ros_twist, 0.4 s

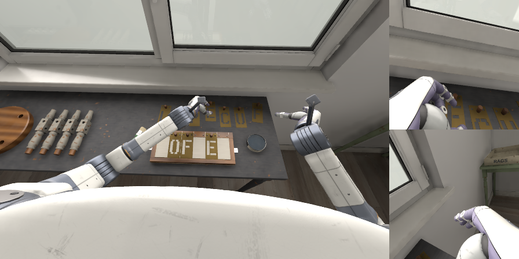R 498 -350 957, 74 20 -64, 26 -97 0, 96, tips 15 -12 123, 21 106 124, 4 106 125, -13 107 122, -28 104 102. L 578 -31 850, 23 -70 -68, -95 -31 0, 21, tips 15 -21 124, 15 -72 126, 6 -43 74, -10 -40 66, -21 -39 59. Base. Head 4 60. Camera 116 5 1439, 50 4 -87, 7 -100 0

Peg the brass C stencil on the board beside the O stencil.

right_twist: {linear: {x: 0.000, y: 0.000, z: 0.000}, angular: {x: 0.00, y: 0.00, z: 0.00}}
right_gripper: {position: 0.096}
right_thumb: {thumb_x: 0.000, thumb_y: 0.000, thumb_z: 0.000}
right_index: {index_x: 0.000, index_y: 0.000, index_z: 0.000}
right_middle: {middle_x: 0.000, middle_y: 0.000, middle_z: 0.000}
right_ring: {ring_x: 0.000, ring_y: 0.000, ring_z: 0.000}
right_little: {little_x: 0.000, little_y: 0.000, little_z: 0.000}
left_twist: {linear: {x: 0.120, y: -0.152, z: -0.037}, angular: {x: 0.02, y: 0.03, z: 0.02}}
left_gripper: {position: 0.021}
left_thumb: {thumb_x: 0.000, thumb_y: 0.000, thumb_z: 0.000}
left_index: {index_x: 0.000, index_y: 0.000, index_z: 0.000}
left_middle: {middle_x: 0.000, middle_y: 0.000, middle_z: 0.000}
left_ring: {ring_x: 0.000, ring_y: 0.000, ring_z: 0.000}
left_little: {little_x: 0.000, little_y: 0.000, little_z: 0.000}
cmd_vel: {linear: {x: 0.000, y: 0.000}, angular: {z: 0.000}}
head: {pan: 0.00, tilt: 0.00}
